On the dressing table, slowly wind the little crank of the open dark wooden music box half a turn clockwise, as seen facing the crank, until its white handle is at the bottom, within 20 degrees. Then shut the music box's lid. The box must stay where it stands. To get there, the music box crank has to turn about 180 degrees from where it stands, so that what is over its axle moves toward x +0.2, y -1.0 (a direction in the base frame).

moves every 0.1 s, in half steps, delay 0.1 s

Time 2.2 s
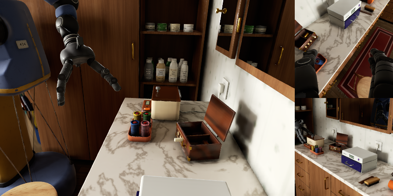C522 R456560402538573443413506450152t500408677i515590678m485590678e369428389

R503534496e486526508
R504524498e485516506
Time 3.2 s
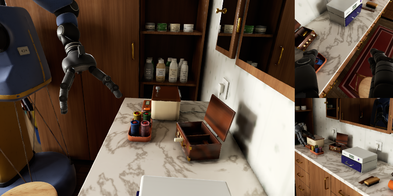C522 R459564401541574446413512451150t500413677i515585679m485585679e366435386

R573508484531504472500t500510499i500490499m500490499
R584508480537504467500t500508499i500490499m500490499
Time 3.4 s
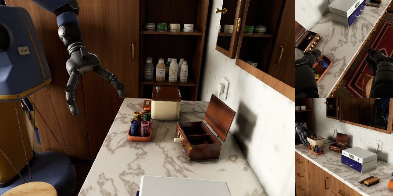C522 R467564399547575453414525455135t500420677i515578678m485578678e361441379

R587512481540504465500t500507500i500489500m500489500
R588514482545504465500t500506500i500488500m500488500
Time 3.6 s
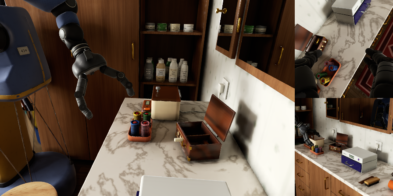C522 R476565398555575462417541461123t500425676i515571678m485571678e356450370

R588518482547504468500t500506500i500488500m500488500
R588520482547504470500t500507500i500488500m500488500e447614422
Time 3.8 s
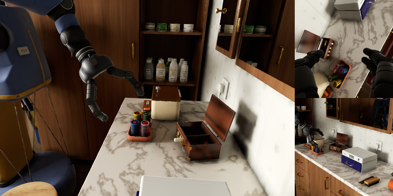C522 R485566396562573473422556471113t500429677i515564678m485564678e351460361

R586524483550504471500t500508500i500488500m500488500
R586530483551502473500t500508500i500495500m500495500
